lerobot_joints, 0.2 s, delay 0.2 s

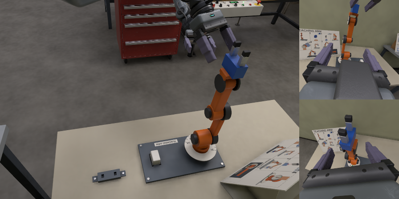R joints 121 -6 -122 93 -76 -20 23, 607 -17 1223, 77 -24 -58, -28 -96 3, 94. L joints -5 62 -35 116 8 16 45, 467 182 1085, 68 -73 0, -73 -68 0, 94. Torso joints 542. Base. Camera 748 -575 1558, -40 57 -72, 79 61 5
{"right_j1.pos": 120.8, "right_j2.pos": -6.0, "right_j3.pos": -122.0, "right_j4.pos": 92.6, "right_j5.pos": -76.3, "right_j6.pos": -20.4, "right_j7.pos": 22.7, "right_grip.pos": 100, "left_j1.pos": -4.9, "left_j2.pos": 61.6, "left_j3.pos": -34.6, "left_j4.pos": 116.3, "left_j5.pos": 8.5, "left_j6.pos": 16.4, "left_j7.pos": 45.2, "left_grip.pos": 100, "t1.pos": 542.1, "forward.pos": 0.0, "left.pos": 0.0, "turn_left.pos": 0.0}

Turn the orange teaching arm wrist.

{"right_j1.pos": 119.7, "right_j2.pos": -13.1, "right_j3.pos": -127.5, "right_j4.pos": 86.0, "right_j5.pos": -77.0, "right_j6.pos": -17.1, "right_j7.pos": 30.8, "right_grip.pos": 100, "left_j1.pos": -4.9, "left_j2.pos": 61.7, "left_j3.pos": -34.6, "left_j4.pos": 116.3, "left_j5.pos": 8.5, "left_j6.pos": 16.4, "left_j7.pos": 45.2, "left_grip.pos": 100, "t1.pos": 542.2, "forward.pos": 0.0, "left.pos": 0.0, "turn_left.pos": 0.0}
